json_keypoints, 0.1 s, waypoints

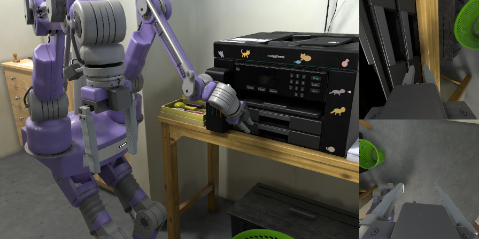R 505 -379 979, 0 0 -100, 0 -100 0, 80. L 421 323 790, 2 75 -66, -2 -66 -75, 22. Camera 952 -736 1251, -59 73 -34, 78 62 -4
{"right": {"points": [505.0, -379.1, 1099.4, 505.0, -329.1, 979.4, 505.0, -429.1, 979.4]}, "left": {"points": [418.5, 232.9, 869.5, 420.6, 309.1, 774.5, 421.5, 336.8, 806.0]}}

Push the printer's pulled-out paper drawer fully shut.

{"right": {"points": [504.8, -379.6, 1099.5, 504.9, -329.6, 979.5, 504.9, -429.6, 979.5]}, "left": {"points": [414.6, 188.9, 892.5, 416.6, 258.8, 789.0, 417.9, 303.3, 842.4]}}
